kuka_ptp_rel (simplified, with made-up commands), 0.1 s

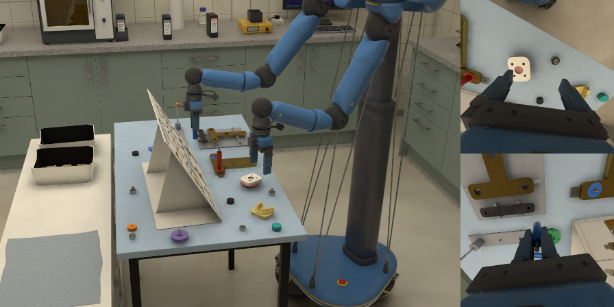R joints 5 32 71 0 -103 5, 618 -267 98, 0 0 -100, 18 98 0, 19. L joints -3 20 91 0 -112 3, 550 195 107, 0 0 -100, 0 100 0, 94. Torso joints 789. Base. Camera 1485 1910 1065, -39 -82 -42, -90 43 0

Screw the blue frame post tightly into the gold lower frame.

R: PTP_REL {A1 -2.57, A2 -0.58, A3 1.02, A4 -0.04, A5 -0.58, A6 -5.93}
R: GRIP(0.0)
